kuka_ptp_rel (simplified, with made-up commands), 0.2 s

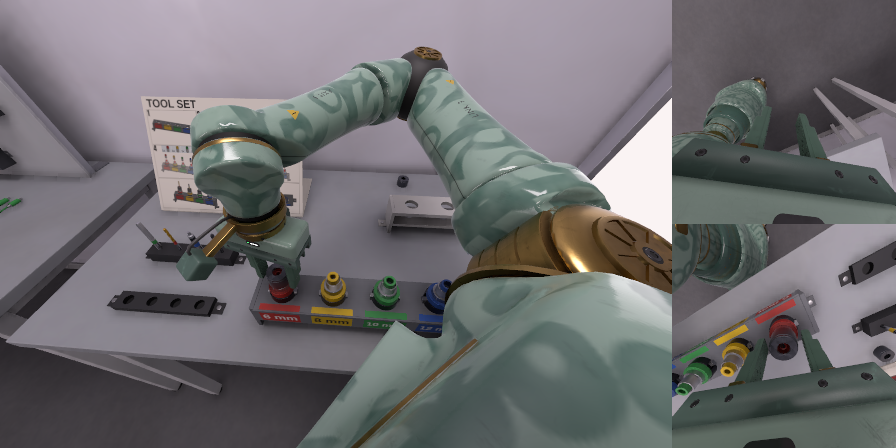R joints 114 41 -94 133 -112 104 -57, 353 -133 991, 0 1 -100, 90 43 0, 47. L joints 151 95 -114 133 -133 146 -110, 308 399 1052, 0 0 -100, 100 -6 0, 35. Torso joints 274. Base. Head -46 46. Camera 149 -58 1310, 49 -50 -72, -72 -70 0

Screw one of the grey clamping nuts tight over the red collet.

R: PTP_REL {A1 2.01, A2 0.07, A3 -2.05, A4 -0.06, A5 1.74, A6 -2.06, A7 -23.15}
